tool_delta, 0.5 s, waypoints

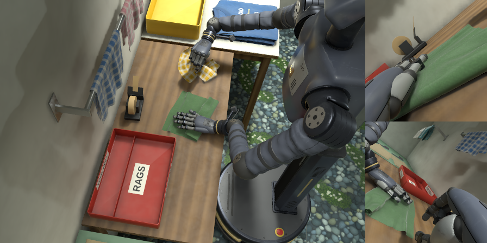R 112 1224 1078, -25 82 -51, -36 -57 -74, 10, tips 15 29 124, 15 65 126, 7 43 75, -10 40 66, -21 39 60. L 93 1363 849, -42 89 15, 85 45 -29, 30, tips 57 -103 75, 27 -144 97, 4 -153 102, -17 -144 98, -40 -123 85. Base. Camera 2099, 3 84 54, 100 -3 0

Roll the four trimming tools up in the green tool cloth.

R500500500500500500499t500500500i500500499m500500500r499500500l500500500 L499494505500499500499t497499500i500500500m500500500r500500500l500500500
